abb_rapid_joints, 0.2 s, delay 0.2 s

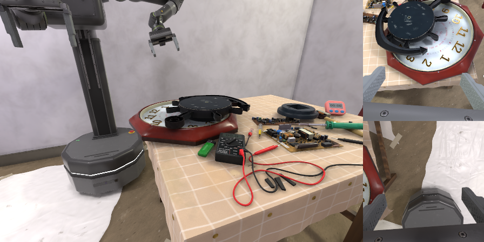R joints 55 -18 62 -6 -114 24, 599 26 842, 0 0 -100, 0 -100 0, 110. L joints -54 81 143 -6 -45 -113, 290 415 826, 68 7 -73, -12 -97 -20, 110. Torso joints 637. Camera 1150 207 795, -89 28 -36, 32 95 -3
T_ROB_R: MoveAbsJ [55.1,-18.2,61.7,-5.6,-114.4,23.9], vmax, fine, tool0;
T_ROB_R: g_MoveTo 110.0;
T_ROB_L: MoveAbsJ [-54.3,81.1,143.3,-6.1,-44.8,-113.1], vmax, fine, tool0;
T_ROB_L: g_MoveTo 110.0;
Set_torso [637.4];

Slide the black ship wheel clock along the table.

T_ROB_R: MoveAbsJ [55.2,-18.2,61.6,-5.6,-114.4,24.0], vmax, fine, tool0;
T_ROB_L: MoveAbsJ [-51.4,78.5,140.0,-5.3,-46.4,-112.1], vmax, fine, tool0;
